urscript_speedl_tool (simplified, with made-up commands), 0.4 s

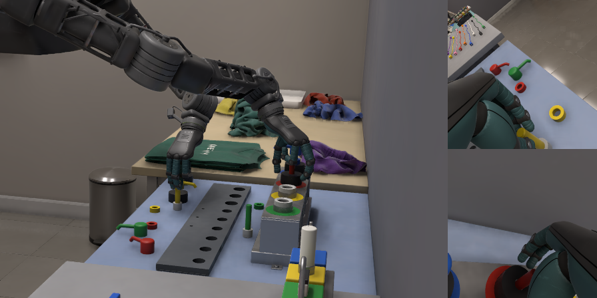R 180 424 1579, 0 100 0, 75 0 -66, 65, tips 13 6 124, 24 87 125, 7 86 126, -10 42 62. L -98 488 1661, 0 100 0, 32 0 95, 7, tips 15 -34 125, 24 -56 126, 6 -56 126, -10 -40 66. Base. Camera 559, 1 23 97, 100 -4 0

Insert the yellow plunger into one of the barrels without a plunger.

right: speedl(in_tool([-0.028, 0.002, -0.125, 0.00, 0.01, -0.23]), a=5)
right: rq_move(90)
right: set_thumb([0.003, 0.003, 0.001])
right: set_index([0.000, 0.000, 0.000])
right: set_middle([0.000, 0.000, 0.000])
right: set_ring([0.000, -0.001, 0.002])
left: speedl(in_tool([-0.002, 0.002, -0.003, 0.00, 0.00, 0.00]), a=5)
left: rq_move(255)
left: set_thumb([0.003, -0.019, -0.006])
left: set_index([0.000, 0.007, -0.003])
left: set_middle([-0.002, 0.011, -0.003])
left: set_ring([-0.001, 0.000, -0.013])
set_base([0.000, 0.000, 0.000])
